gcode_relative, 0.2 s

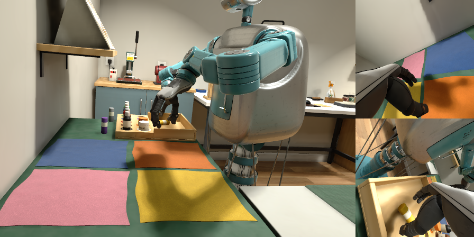R 312 -216 850, 32 12 -94, -35 94 1, 71, tips 15 4 125, 21 90 125, 4 91 125. L 402 203 930, 0 0 -100, -82 -57 0, 60, tips 15 -10 124, 21 -85 125, 4 -84 125. Base. Camera 570 1006 1131, -24 -94 -22, -97 23 9

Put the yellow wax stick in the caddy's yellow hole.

T1 G91 G1 X0.1 Y-0.1 Z-5.2 A0.0 B0.0 C0.0 S49.8
T1 M100 (thumb) 0.0 8.4 -0.1
T1 M100 (index) -0.2 -9.0 -0.2
T1 M100 (middle) 0.0 -7.7 0.2
T2 G91 G1 X0.0 Y0.0 Z0.0 A0.0 B0.0 C0.0 S59.8
